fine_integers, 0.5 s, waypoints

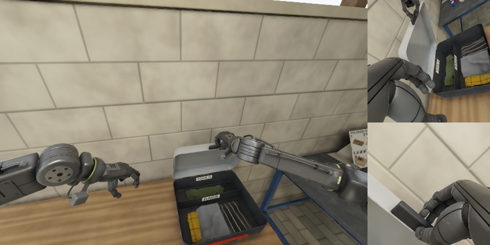R 604 -284 439, 50 -1 -86, 86 1 50, 12, tips 13 27 104, 20 52 105, 6 51 105, -8 34 55, -18 33 50. L 458 97 433, 3 -7 -100, -50 86 -7, 40, tips 13 -13 104, 20 -65 105, 6 -65 105, -8 -33 55, -18 -33 50. Base. Head -12 27. Camera 144 -20 816, 87 -18 -46, -21 -98 0
60413,-28358,43946,19161,19263,5093,1211,1297,2689,10420,1978,5181,10499,556,5140,10540,-831,3398,5527,-1810,3262,4968,45840,9656,43299,-8081,30207,-1108,3963,1266,-1308,10439,1996,-6526,10542,567,-6535,10538,-802,-3347,5529,-1792,-3272,4996,0,0,0,-2091,4719

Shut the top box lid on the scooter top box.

54640,-28380,40946,18614,18678,5832,1163,1196,2668,10424,2005,5116,10489,554,5141,10595,-833,3406,5533,-1790,3261,4975,45878,9653,43274,-8045,30179,-1033,3992,1250,-1306,10439,1991,-6449,10541,561,-6450,10532,-811,-3377,5465,-1747,-3263,4973,-3,-1,-3,-2081,4740
